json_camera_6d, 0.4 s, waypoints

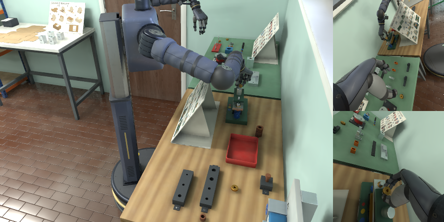R 399 -142 1477, 4 82 56, 69 -43 58, 20, tips 16 28 124, 24 62 126, 6 63 125, -10 43 56, -22 42 51. L 209 -526 1783, 4 83 56, -45 -49 75, 57, tips 15 -11 124, 24 -82 125, 6 -83 126, -10 -40 66, -21 -40 59. Base. Camera 1672, -4 -83 -56
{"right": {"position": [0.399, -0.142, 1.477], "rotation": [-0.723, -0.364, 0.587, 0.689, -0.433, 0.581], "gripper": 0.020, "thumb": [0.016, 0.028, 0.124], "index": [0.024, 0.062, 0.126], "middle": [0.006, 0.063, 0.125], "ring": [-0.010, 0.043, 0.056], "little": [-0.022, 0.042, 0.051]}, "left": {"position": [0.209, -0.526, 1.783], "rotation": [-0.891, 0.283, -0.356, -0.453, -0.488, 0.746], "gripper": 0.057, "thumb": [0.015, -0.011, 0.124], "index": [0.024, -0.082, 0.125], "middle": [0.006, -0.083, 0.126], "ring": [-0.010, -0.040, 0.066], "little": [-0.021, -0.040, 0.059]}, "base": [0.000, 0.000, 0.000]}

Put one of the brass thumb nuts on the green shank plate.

{"right": {"position": [0.399, -0.139, 1.479], "rotation": [-0.723, -0.364, 0.587, 0.689, -0.434, 0.581], "gripper": 0.007, "thumb": [0.016, 0.029, 0.124], "index": [0.024, 0.062, 0.126], "middle": [0.006, 0.064, 0.124], "ring": [-0.010, 0.043, 0.056], "little": [-0.022, 0.042, 0.051]}, "left": {"position": [0.209, -0.526, 1.783], "rotation": [-0.891, 0.283, -0.356, -0.453, -0.488, 0.746], "gripper": 0.056, "thumb": [0.015, -0.011, 0.124], "index": [0.024, -0.082, 0.125], "middle": [0.006, -0.083, 0.126], "ring": [-0.010, -0.040, 0.065], "little": [-0.021, -0.040, 0.059]}, "base": [0.000, 0.000, 0.000]}
